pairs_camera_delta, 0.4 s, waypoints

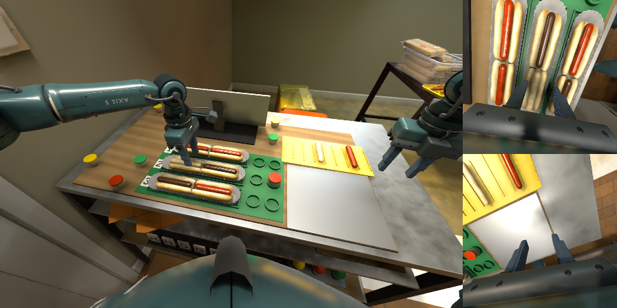R 402 36 436, 0 72 69, 92 27 -28, 48. L -122 5 552, 8 72 68, -21 68 -70, 48. Base. Head 0 44. Camera 477, 0 -72 -70

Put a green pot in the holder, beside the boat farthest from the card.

R: position x=+0 y=+0 z=+0 | L: position x=-154 y=-19 z=+21 rotation rx=+0.8 ry=-2.6 rz=+2.8 | base forward=+0 left=+0 turn_left=+0.0 | head pan=-0.1 tilt=+0.0
